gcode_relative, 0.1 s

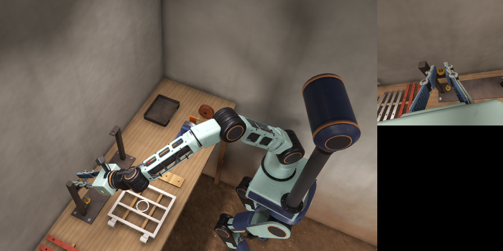R 634 537 242, 84 18 -52, 20 -98 -1, 24. Camera -7 896 1387, 30 -54 -79, -86 -51 3

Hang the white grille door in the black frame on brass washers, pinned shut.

G91 G1 X0.1 Y-0.2 Z-4.7 A0.0 B0.0 C0.0 S15.5
